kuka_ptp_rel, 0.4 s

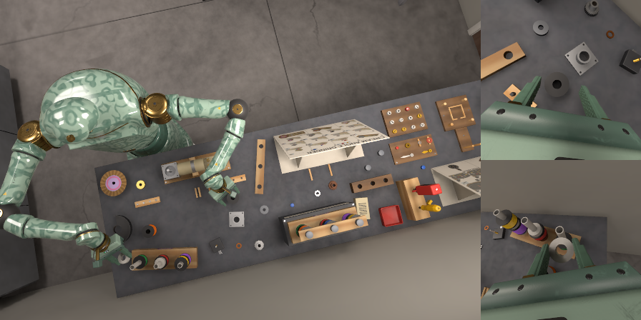R joints 118 25 -103 97 87 -70 -97, 634 -45 198, 64 21 -74, 31 -95 0, 44. L joints 106 81 -105 121 79 -85 -77, 495 433 74, 46 25 -85, 49 -87 0, 74. Torso joints 262. Base. Camera 493 471 1405, -12 3 -99, 23 97 1

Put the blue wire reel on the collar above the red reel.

R: PTP_REL {A1 -1.98, A2 -0.93, A3 0.12, A4 -1.88, A5 -5.51, A6 2.40, A7 0.47}
R: GRIP(33.5)
L: PTP_REL {A1 -0.03, A2 -0.06, A3 -0.01, A4 -0.12, A5 0.00, A6 0.07, A7 -0.07}
